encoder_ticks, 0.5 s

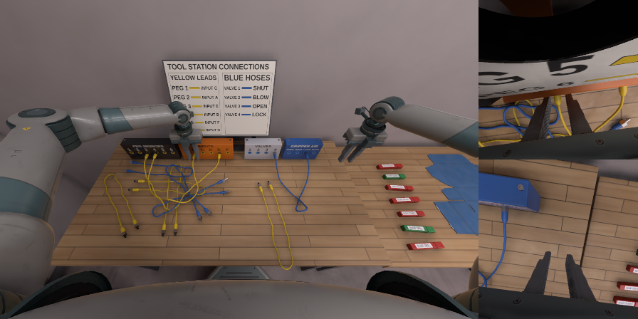R joints 76 64 -89 94 83 -78 30, 585 -476 117, 0 0 -100, -1 -100 0, 30. L joints 79 36 -100 88 81 -73 54, 646 224 59, 0 0 -100, 0 -100 0, 29. Torso joints 834. Base. Head 0 52. Camera 131 -2 702, 61 0 -79, 0 -100 0
2915,2781,1032,3113,2996,1155,2391,30,2946,2459,907,3051,2968,1217,2664,29,834,0,0,2048,2047,2640

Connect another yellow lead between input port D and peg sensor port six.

2908,2763,1032,3165,2980,1152,2440,30,2974,2501,919,3194,2964,1178,2775,29,834,0,0,2048,2047,2640
